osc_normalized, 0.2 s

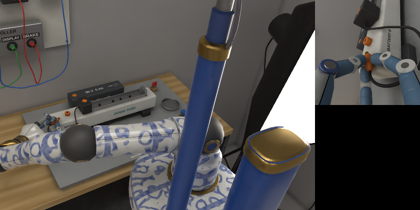R 493 301 936, 58 -80 -16, -10 12 -99, 9, tips 0 -10 146, 12 7 147, -13 4 145. Base. Camera -475 548 1797, 65 -46 -61, -50 -86 11

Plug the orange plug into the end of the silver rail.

[0.003, 0.001, 0.016, 0.000, 0.000, 0.000, 1.00, 0.000, -0.006, -0.001, 0.000, 0.000, 0.000, 0.000, 0.000, 0.000, 0.000, 0.000, 0.000]
